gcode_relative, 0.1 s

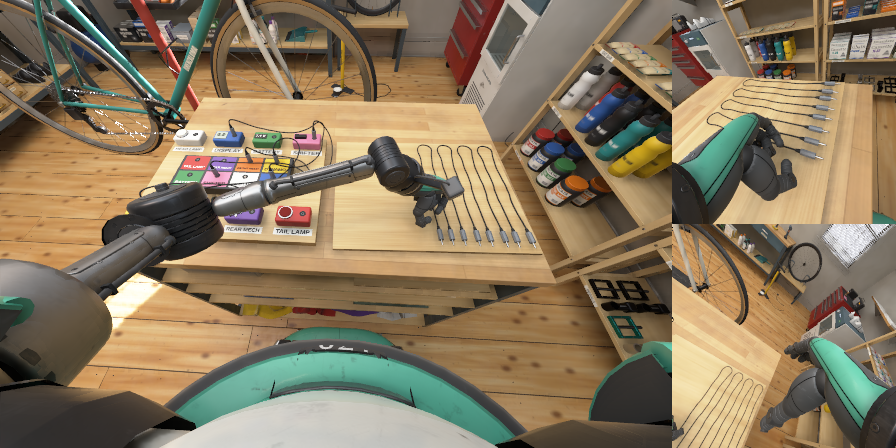R 573 -300 431, 0 0 -100, 100 0 0, 96, tips 15 -12 123, 21 106 124, 4 106 125, -13 107 122, -28 104 102. L 404 -199 38, -27 -25 -93, -68 73 0, 10, tips 17 -29 106, 17 -65 108, 6 -43 75, -10 -40 66, -21 -39 60. Base. Head 3 53. Camera 121 4 473, 51 3 -86, 5 -100 -1

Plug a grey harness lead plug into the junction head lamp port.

T2 G91 G1 X-6.0 Y-5.1 Z-4.4
